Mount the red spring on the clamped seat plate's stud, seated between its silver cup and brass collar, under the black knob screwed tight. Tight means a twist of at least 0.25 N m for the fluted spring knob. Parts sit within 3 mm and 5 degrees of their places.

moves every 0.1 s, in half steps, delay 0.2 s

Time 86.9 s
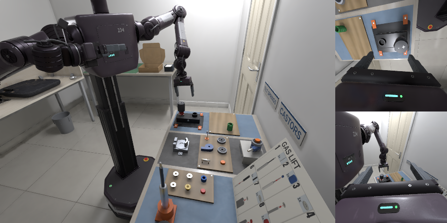C529 R452521411568507573572477435110e331536389 L525616508515599498411514543101e518494563

hold
hold
hold
hold
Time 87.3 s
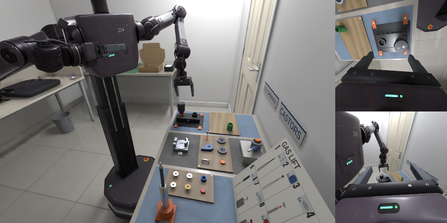C529 R452521411568507573572477435110e331536389 L525616508515599498411514543101e518494563

hold
hold
hold
hold
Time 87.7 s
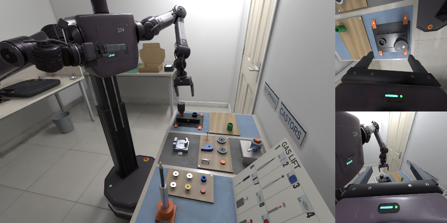C529 R452521411568507573572477435110e331536389 L525616508515599498411514543101e518494563

done
